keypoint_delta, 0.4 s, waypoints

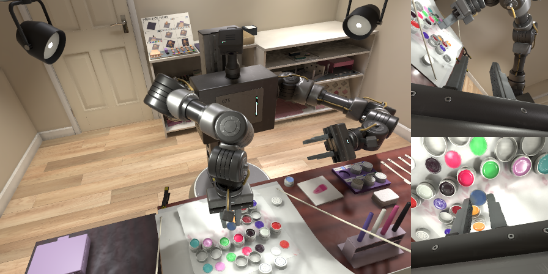R 21 578 426, 0 100 0, -99 0 -13, 26. L 272 472 584, -97 0 -24, -17 -71 69, 37. Base. Camera 623, -5 57 82, 100 8 0

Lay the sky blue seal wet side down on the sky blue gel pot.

R505452512545484520555502531 L501500500 B500500500
